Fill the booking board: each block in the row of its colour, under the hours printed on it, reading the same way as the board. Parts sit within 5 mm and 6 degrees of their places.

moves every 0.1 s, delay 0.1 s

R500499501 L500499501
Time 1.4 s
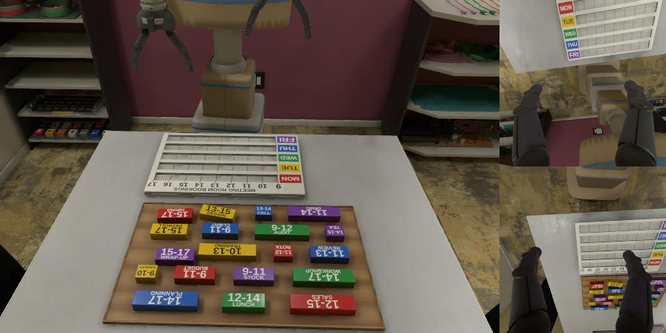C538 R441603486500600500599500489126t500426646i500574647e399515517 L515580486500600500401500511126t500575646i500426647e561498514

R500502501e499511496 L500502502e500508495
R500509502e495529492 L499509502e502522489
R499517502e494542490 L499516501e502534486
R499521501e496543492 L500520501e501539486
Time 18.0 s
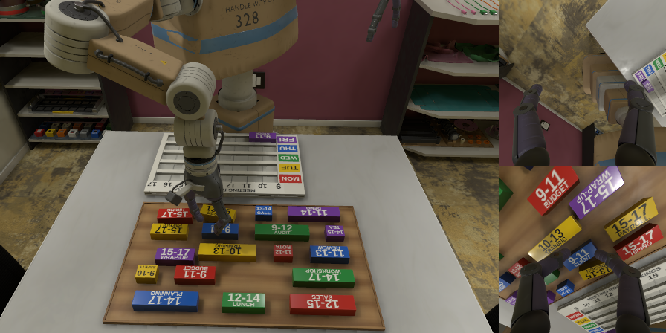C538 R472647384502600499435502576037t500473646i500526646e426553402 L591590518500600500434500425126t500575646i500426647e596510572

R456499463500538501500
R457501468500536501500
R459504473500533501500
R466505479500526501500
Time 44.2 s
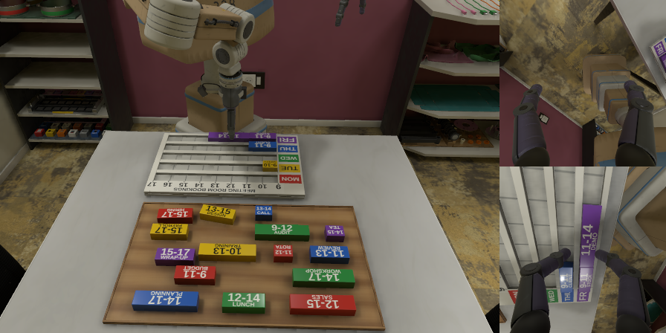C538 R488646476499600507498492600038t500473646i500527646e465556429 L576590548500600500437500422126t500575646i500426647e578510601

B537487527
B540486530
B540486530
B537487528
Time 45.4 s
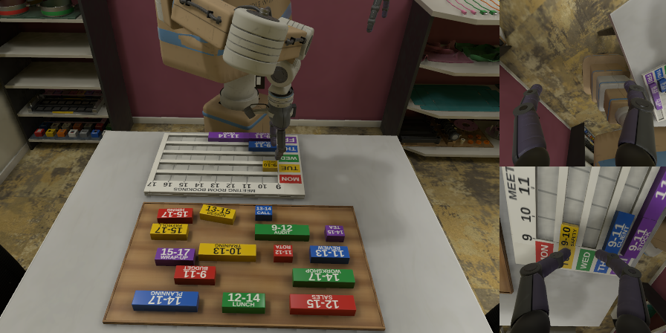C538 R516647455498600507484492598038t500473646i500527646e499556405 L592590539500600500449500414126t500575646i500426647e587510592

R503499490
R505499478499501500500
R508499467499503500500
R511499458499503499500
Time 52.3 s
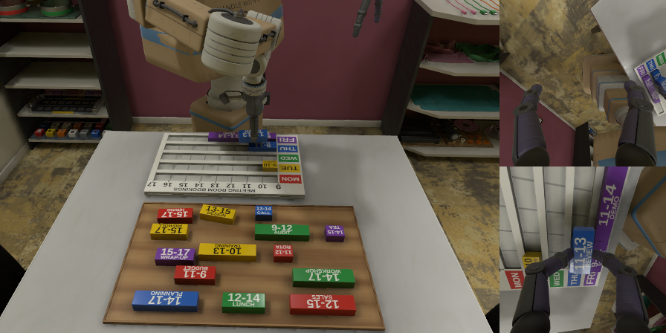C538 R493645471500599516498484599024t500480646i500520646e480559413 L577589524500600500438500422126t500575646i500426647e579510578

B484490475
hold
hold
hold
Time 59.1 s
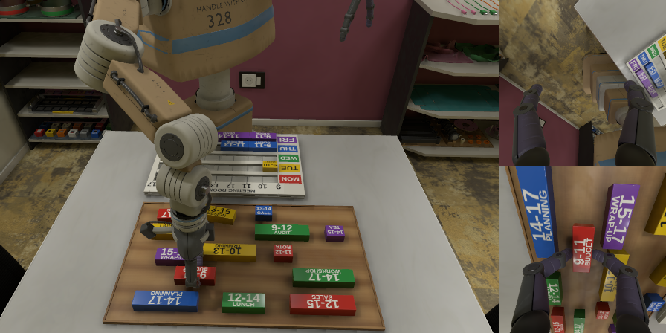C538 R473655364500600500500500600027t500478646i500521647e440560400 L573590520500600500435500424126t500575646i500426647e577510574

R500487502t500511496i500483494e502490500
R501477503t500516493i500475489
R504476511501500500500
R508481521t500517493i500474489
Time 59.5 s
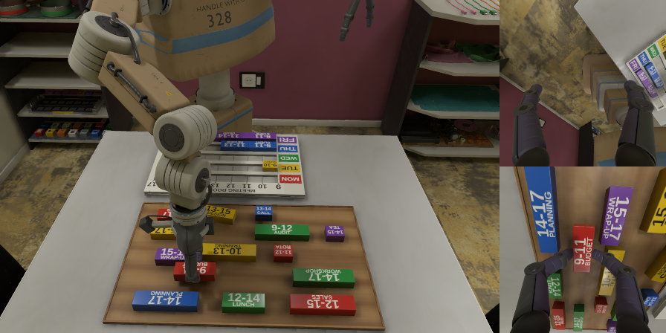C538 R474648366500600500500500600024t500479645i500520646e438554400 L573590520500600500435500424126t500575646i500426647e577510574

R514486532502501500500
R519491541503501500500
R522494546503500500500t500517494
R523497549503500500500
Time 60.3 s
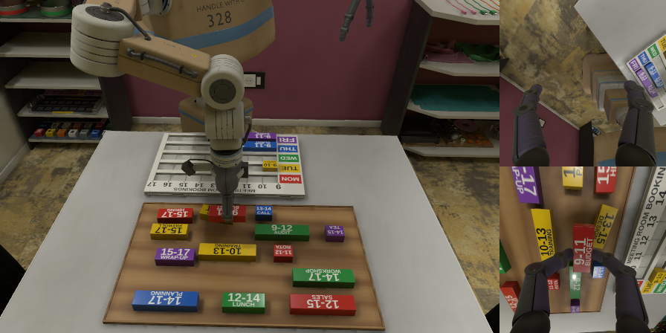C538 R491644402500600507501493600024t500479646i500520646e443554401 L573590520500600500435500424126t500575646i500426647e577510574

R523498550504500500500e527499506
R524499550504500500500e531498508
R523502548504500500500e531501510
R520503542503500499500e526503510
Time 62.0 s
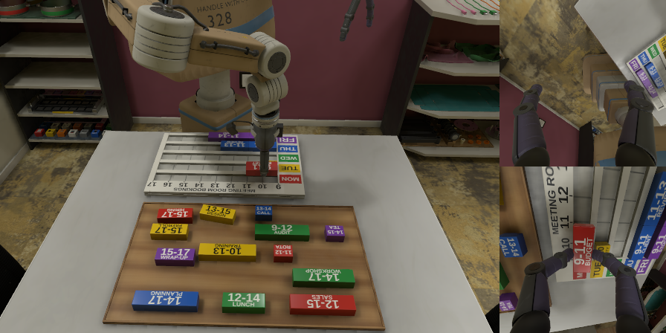C538 R507646437500599516501484599024t500479646i500520646e461555407 L573590520500600500435500424126t500575646i500426647e577510574

R499502501500500502500
R500507502501500503500
R500511502
R500513501500500501500
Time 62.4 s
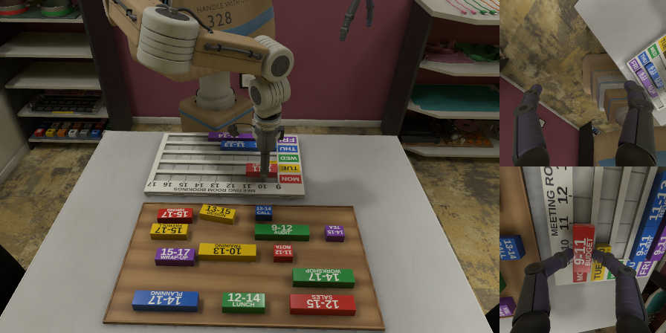C538 R507649437498599516502484599024t500479646i500520646e463557408 L573590520500600500435500424126t500575646i500426647e577510574

R500508500
R501503499
R501502500
R500503501
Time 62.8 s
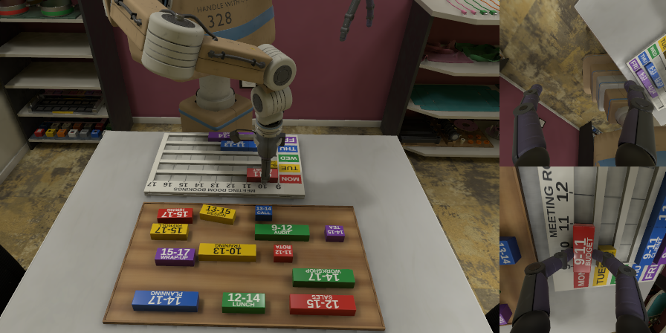C538 R508653437497599516502484599024t500479646i500520646e465559409 L573590520500600500435500424126t500575646i500426647e577510574

hold
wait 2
Rt500509497i500486495
Rt500501500i500499500
Rt500498500i500502500
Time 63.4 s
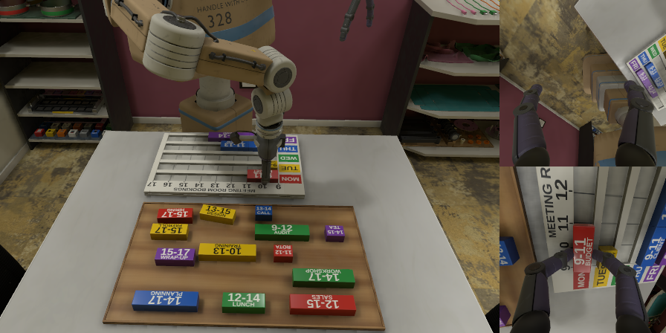C538 R508653437497599516502484599026t500479646i500521646e465559409 L573590520500600500435500424126t500575646i500426647e577510574

Rt500496500i500504500
Rt500495500i500505500
Rt500495500i500505500
Rt500497500i500503500
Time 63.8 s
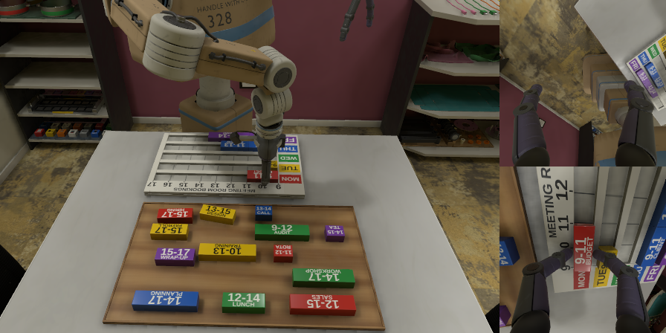C538 R508653437497599516502484599034t500474646i500525647e465559409 L573590520500600500435500424126t500575646i500426647e577510574

Rt500498500
R500493500
R500483499
R500482493
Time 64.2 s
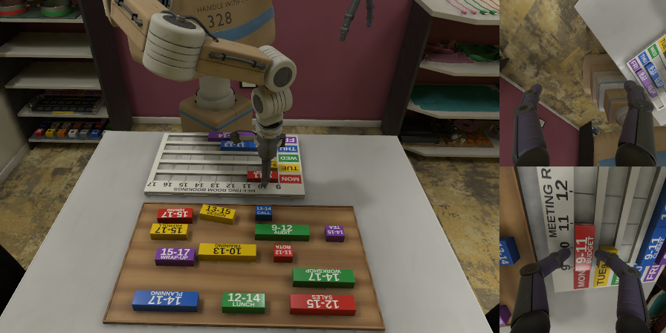C538 R508650437497599516502484599038t500472646i500527646e464557409 L573590520500600500435500424126t500575646i500426647e577510574

R501490484498500500500
R504496473497500499500
R506496462496500499500
R507495453495500499500
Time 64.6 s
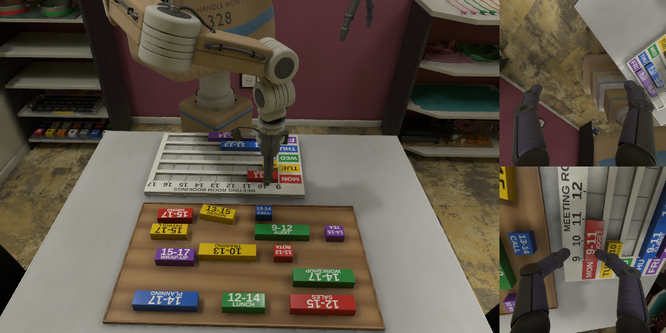C538 R510647428498599513502487599039t500472646i500527646e463555408 L573590520500600500435500424126t500575646i500426647e577510574

R508496447494500499500
R508499448493500499500
R508503451493500499500
R507505457494500499500
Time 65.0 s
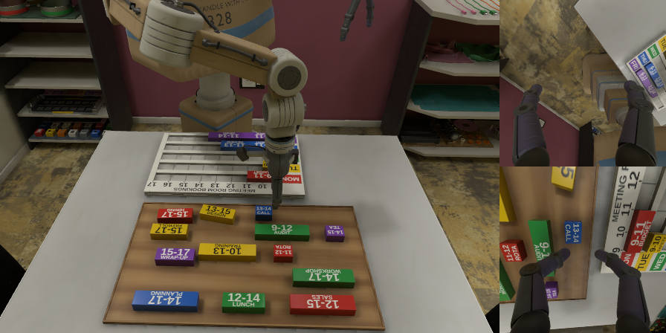C538 R514647405499600505502495600039t500472646i500527646e467554410 L573590520500600500435500424126t500575646i500426647e577510574

R505506468496500499500
R503504479497500499500
R501501492
hold
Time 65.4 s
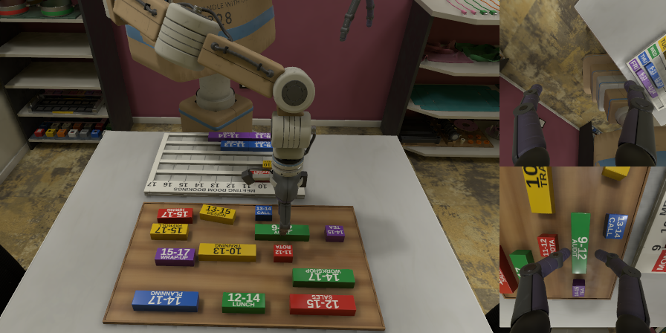C538 R517649392500600501502499600039t500472646i500527646e471557413 L573590520500600500435500424126t500575646i500426647e577510574

R499499501499500500500
R499499501
hold
hold
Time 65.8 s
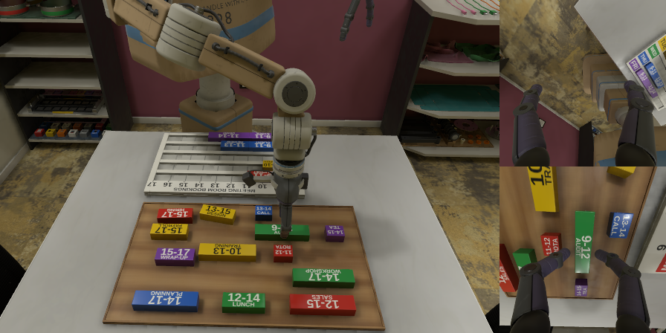C538 R517650392500600500502500600039t500472646i500527646e471557413 L573590520500600500435500424126t500575646i500426647e577510574

hold
R498498502
hold
hold
R498509501t500506500i500494500
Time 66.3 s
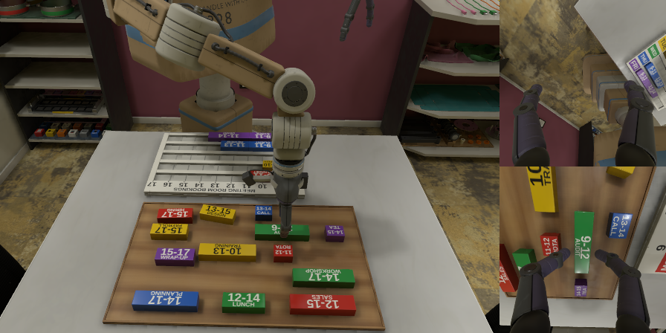C538 R517650392500600500502500600039t500472646i500527646e471557413 L573590520500600500435500424126t500575646i500426647e577510574

R498519501500501501500t500502500i500497500
R498514501t500507498i500489497
R499503501t500505500i500495500
Rt500504501
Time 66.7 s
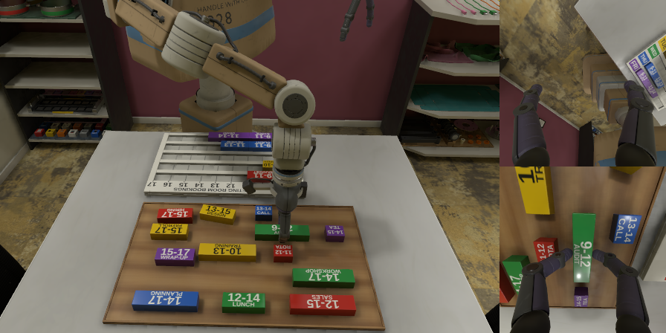C538 R517655392499600500502500600027t500477646i500521646e473561415 L573590520500600500435500424126t500575646i500426647e577510574

R499496502t500503499i500495499
R498487502t500509496i500484494
R498478502500499499500t500515493i500475489
R497477507499492499500t500515494i500477490
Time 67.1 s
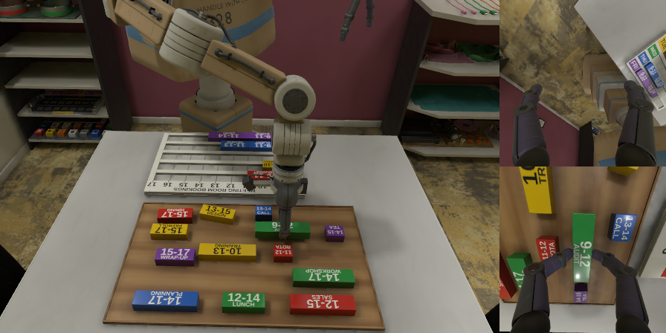C538 R517650393500600500502500600025t500478645i500520646e471557413 L573590520500600500435500424126t500575646i500426647e577510574

R496481514499483500500t500516494i500476490e494481496
R495487520499474500500e494482496
R493491526499467500500
R493495530498461500500
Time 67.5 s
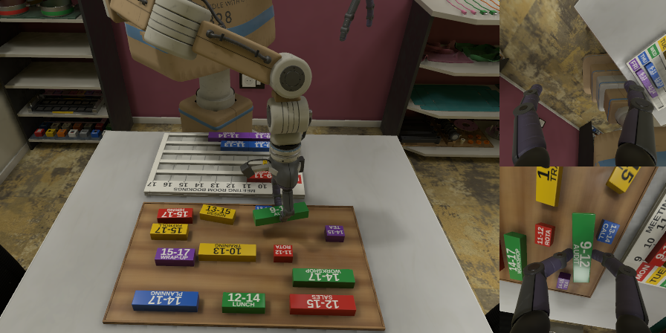C538 R515645401501600498465502594024t500479645i500519646e466549410 L573590520500600500435500424126t500575646i500426647e577510574

R492497532498458499500
R492498533499458499500
R492498533499457499500
R493499532500458499500e498491500
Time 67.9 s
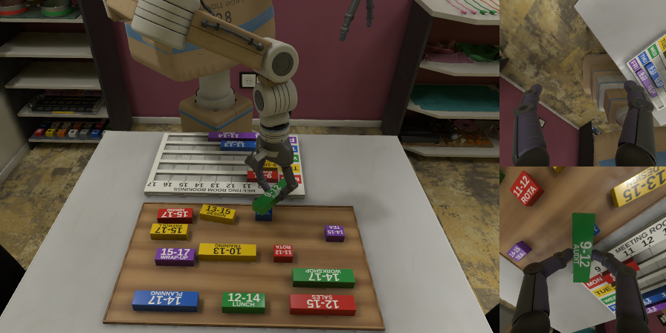C538 R511644414504600496416506554024t500479645i500519646e463545409 L573590520500600500435500424126t500575646i500426647e577510574

R493499533500457498500e499491501
R492499533500457498500e501493502
R492498533500456498500e503494503
R492498532501457498500
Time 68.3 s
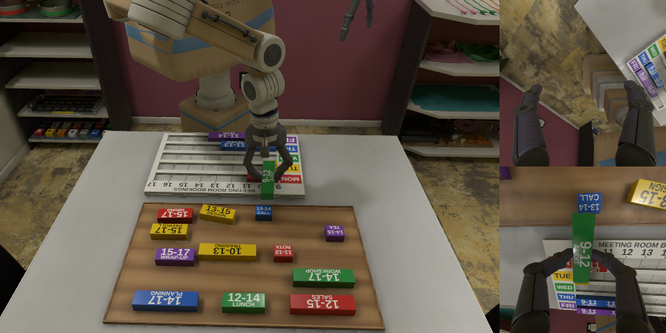C538 R508644430509600501402509483024t500479645i500519646e463541410 L573590520500600500435500424126t500575646i500426647e577510574

R493499532501457498500e500504499
R493499532501457498500
R492499532502457498500
R493498532502456498500
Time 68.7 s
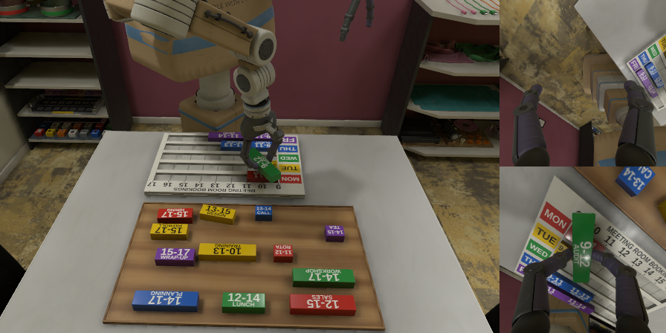C538 R505644443509599508427512433024t500479645i500519646e464542411 L573590520500600500435500424126t500575646i500426647e577510574

R493499531502458499500
R494502530502460499500
R494504528502463499500
R495503522502470500500
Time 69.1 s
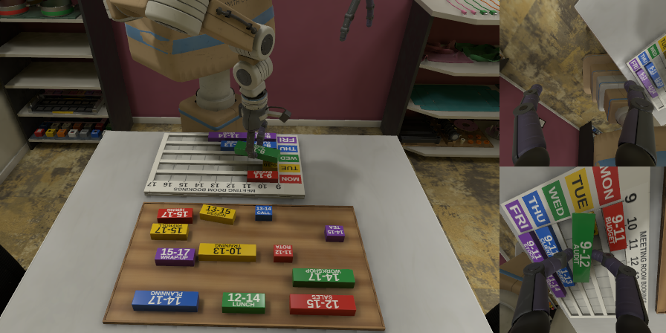C538 R502646455504599514478514404024t500479645i500519646e470542414 L573590520500600500435500424126t500575646i500426647e577510574

R496501516501478500500
R498500509501489500500
hold
hold
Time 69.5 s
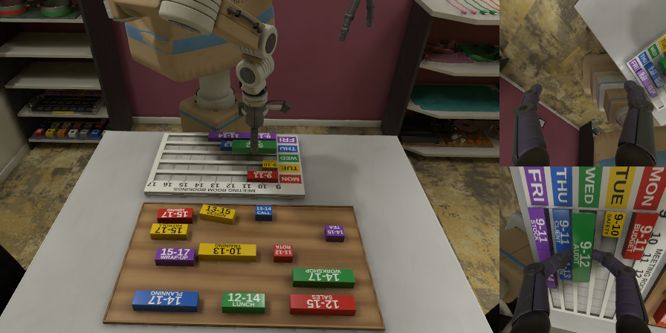C538 R501646460500599516498516401024t500479645i500519646e473543416 L573590520500600500435500424126t500575646i500426647e577510574

hold
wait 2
R499498499
hold
hold
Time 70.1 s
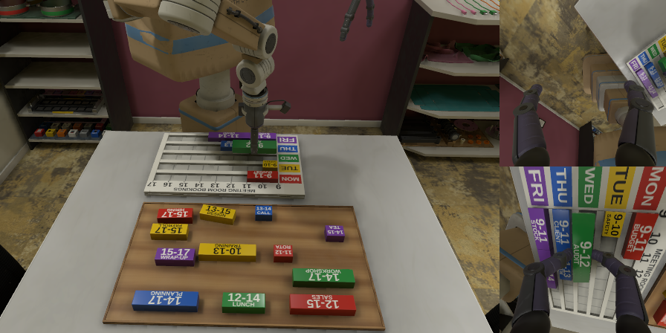C538 R501646460500599516498516401024t500479645i500519646e473542416 L573590520500600500435500424126t500575646i500426647e577510574

R499499500
hold
R499500500
R500504500499499499500
R500508499498499498500e504505502
R500511500e504508501
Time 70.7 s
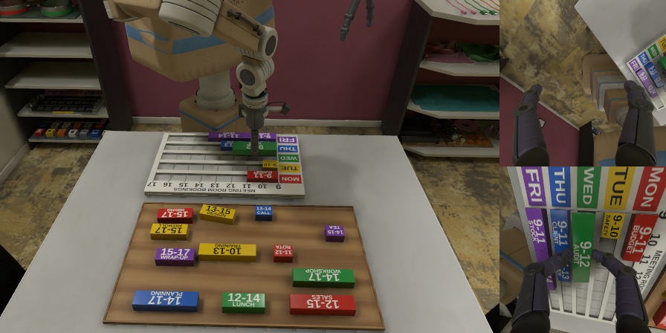C538 R502648459501599515499515401024t500479645i500519646e474544417 L573590520500600500435500424126t500575646i500426647e577510574

R500512500e502515499
R500509499e499515497
R500504498e498508497
R500502500e499506498
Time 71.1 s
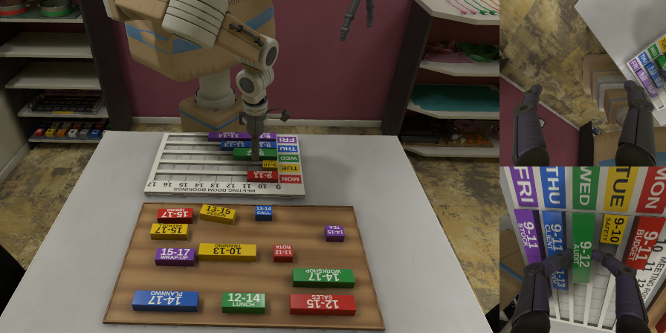C538 R502653459502599515499515401024t500478645i500519646e474549416 L573590520500600500435500424126t500575646i500426647e577510574

R500502500e500505499
Re501502501
R501500500
hold
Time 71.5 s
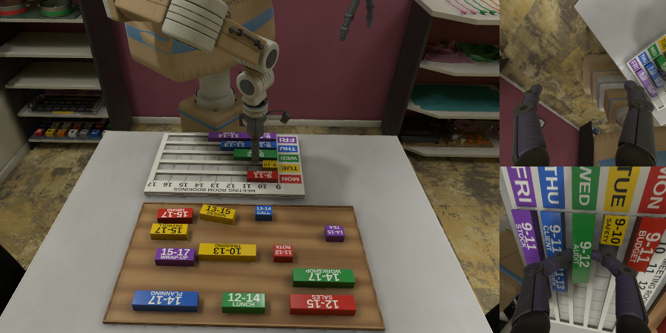C538 R502654459501599514499515401024t500478645i500519646e474550416 L573590520500600500435500424126t500575646i500426647e577510574

hold
R499499500
hold
R500499500500500500500
hold
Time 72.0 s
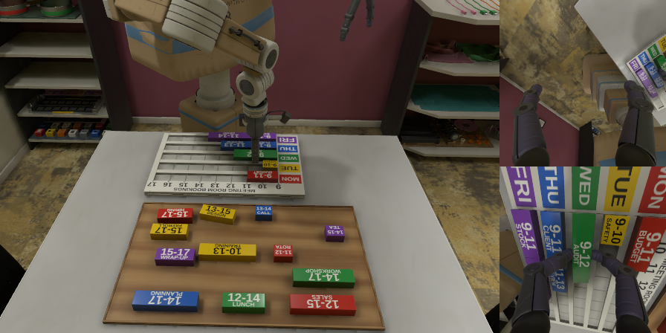C538 R502654459502599515499515401024t500478645i500519646e474550416 L573590520500600500435500424126t500575646i500426647e577510574

R499499500
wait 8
Rt500509497i500487495
R500498500t500501500i500499500
R501498500t500498500i500502500
Rt500497500i500504500
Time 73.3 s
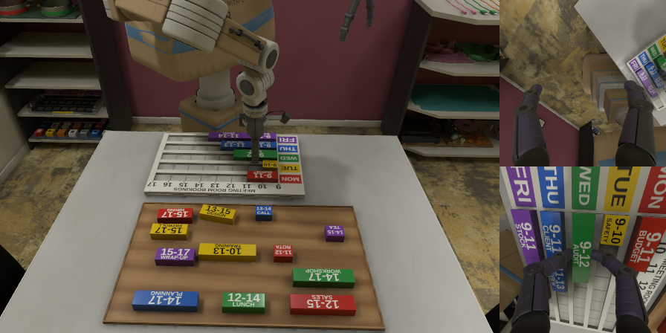C538 R502653459501599515499515401027t500477646i500520646e474550416 L573590520500600500435500424126t500575646i500426647e577510574

R500499500t500497500
hold
hold
hold
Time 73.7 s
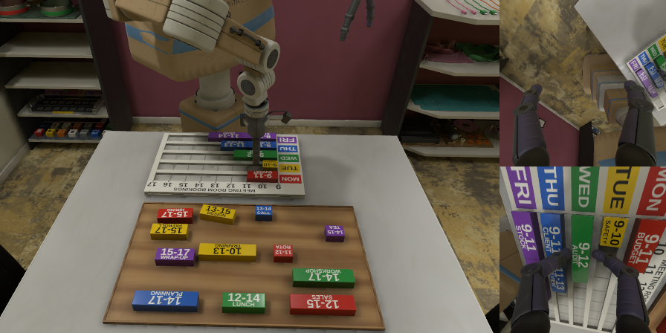C538 R503653459502599514499514401033t500474646i500523646e474550416 L573590520500600500435500424126t500575646i500426647e577510574

R498494500
R499484499
R499481495i500502500
R500489487499500500500i500503500
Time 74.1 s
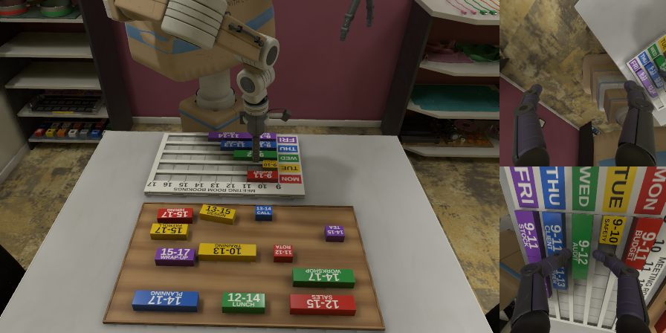C538 R503649458502599514499514401034t500474646i500524646e473546415 L573590520500600500435500424126t500575646i500426647e577510574

R501495476498500500500t500499500
R502495465497501500500i500502501
R502495458497501500500
R501497453496501500500
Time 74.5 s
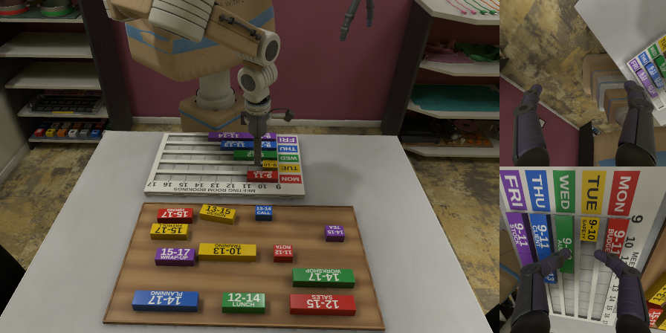C538 R504647444502599511498511401037t500473646i500527646e467543412 L573590520500600500435500424126t500575646i500426647e577510574

R502498450495501501500
R502498450495501501500
R503500452496501500500
R503503455496501500500
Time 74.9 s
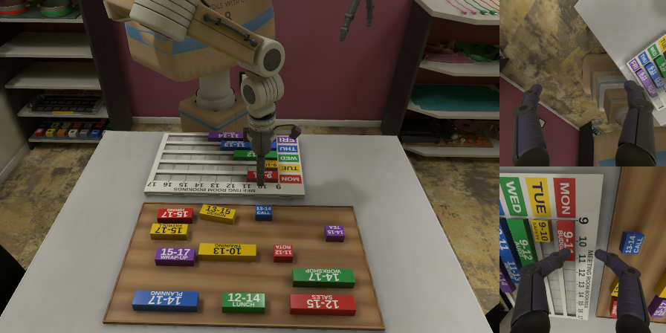C538 R506647421501600505496505400038t500473646i500527647e462543409 L573590520500600500435500424126t500575646i500426647e577510574

R501505462496501500500e501510499
R501505471496501500500e500511498
R500504480
hold
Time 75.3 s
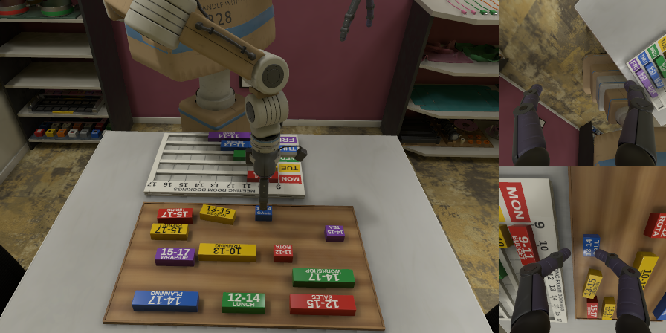C538 R507650408501600501495501400038t500473646i500527647e462546408 L573590520500600500435500424126t500575646i500426647e577510574

R500499499
hold
hold
hold
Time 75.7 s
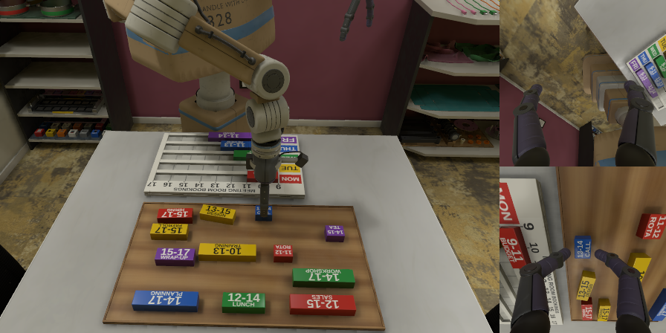C538 R507650407501600500495500400038t500473646i500527647e462546408 L573590520500600500435500424126t500575646i500426647e577510574

hold
hold
R500498502
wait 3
R498510500500499501500t500510501i500495500
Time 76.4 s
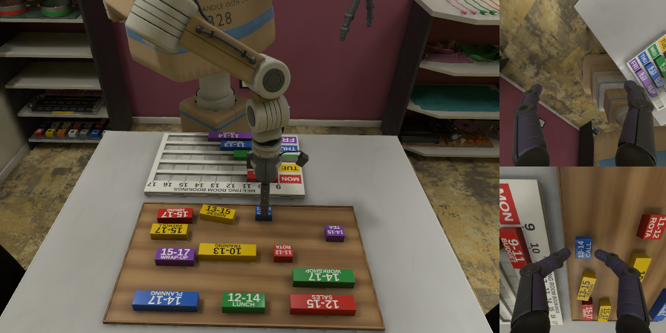C538 R507650407501600500495500400038t500473646i500527647e462546408 L573590520500600500435500424126t500575646i500426647e577510574

R497518500500497501500
R497514500t500505500i500495500
Rt500501500i500499500
R499499500499500500500t500507497i500489497
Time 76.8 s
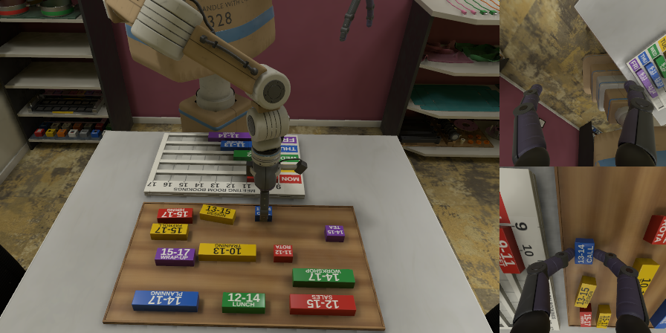C538 R506655407500600500498500400028t500480647i500524647e463550409 L573590520500600500435500424126t500575646i500426647e577510574

R499497501t500515495i500480493
R499487501t500519492i500473489
R499477502500501500500
R497477507500508500500i500473489
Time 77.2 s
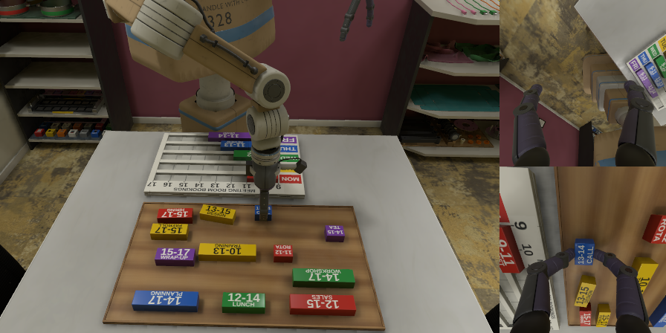C538 R506652407500600500498500400024t500482646i500523647e462546409 L573590520500600500435500424126t500575646i500426647e577510574

R495482514499517500500
R492487522499526500500
R490491528499533501500
R488495533498539502500
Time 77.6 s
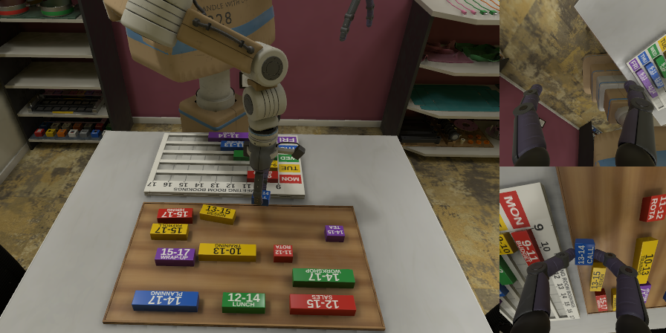C538 R504645414500600499468498405024t500482646i500523647e460544408 L573590520500600500435500424126t500575646i500426647e577510574

R488498535498541502500
R488499536499543502500e510504504
R488499536499544502500
R488499535499543502500
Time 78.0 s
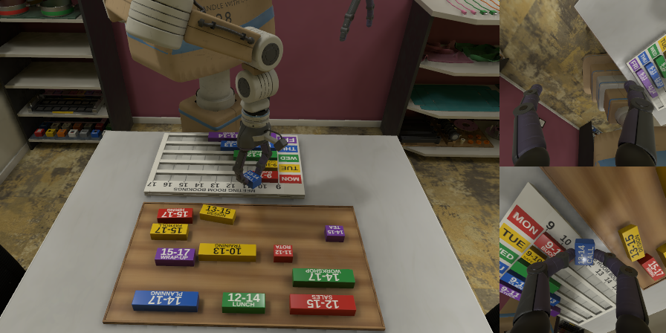C538 R499644429496600497419495442024t500482646i500523647e463546409 L573590520500600500435500424126t500575646i500426647e577510574

R487499536500543503500
R487499535500544503500
R487499535500544503500e511505506
R488499535501543503500e512496508
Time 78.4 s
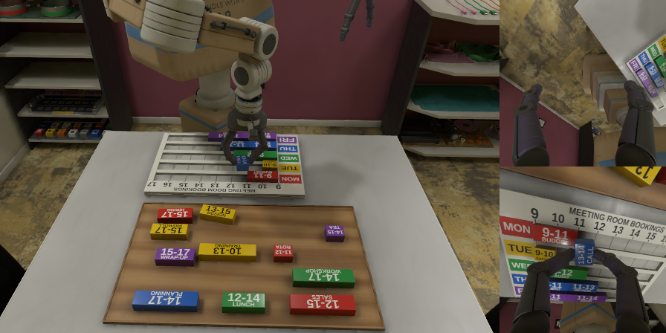C538 R492644446491600501401491511024t500482646i500523647e467549411 L573590520500600500435500424126t500575646i500426647e577510574

R487499535501543503500
R487498535501543502500
R488499534502543502500
R488502533502541502500
